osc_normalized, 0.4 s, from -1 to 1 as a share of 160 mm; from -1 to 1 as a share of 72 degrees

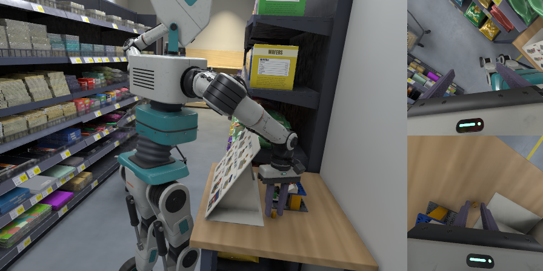R 141 -519 23, 0 0 -100, -88 47 0, 33. L 270 279 409, 0 0 -100, 0 -100 0, 128. Base. Camera -581 -958 520, 63 72 -29, 76 -65 5

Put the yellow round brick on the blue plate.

[0.000, 0.004, -0.012, 0.000, 0.000, 0.000, 1.00, 0.000, 0.000, 0.000, 0.000, 0.000, 0.000, -1.00, 0.000, 0.000, 0.000]
